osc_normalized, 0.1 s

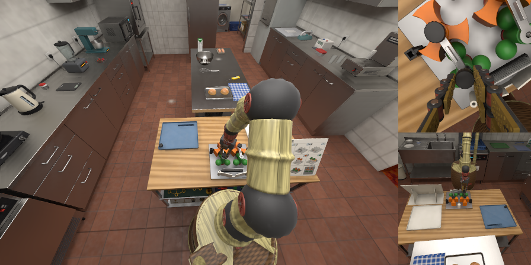R 394 -197 974, 0 0 -100, -81 -58 0, 30. Base. Camera 45 157 1792, 57 -26 -78, -42 -91 0

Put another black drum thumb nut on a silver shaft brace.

[0.001, 0.000, -0.014, 0.000, 0.000, 0.000, 0.98, 0.000, 0.000, 0.000]
